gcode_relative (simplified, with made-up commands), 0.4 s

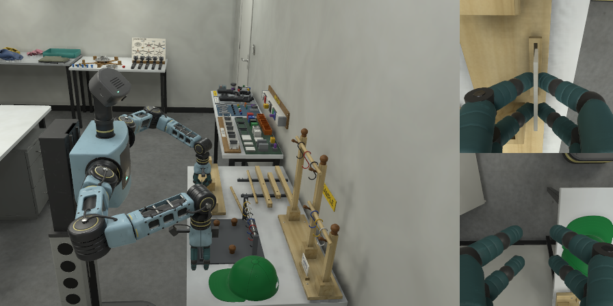R 388 -402 260, 0 0 -100, 0 100 0, 26, tips 19 -21 131, 19 21 131, -19 21 131, -19 -21 131. L 417 365 93, 0 9 -100, -100 -2 0, 0, tips 19 6 130, 19 -8 131, -19 -8 131, -19 7 130. Base. Camera 356 -1352 1060, 10 90 -42, 99 -9 5

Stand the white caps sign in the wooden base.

T1 G91 G1 X0.0 Y0.0 Z0.0 A0.0 B0.0 C0.0 S25.9
T2 G91 G1 X0.8 Y-1.6 Z-0.4
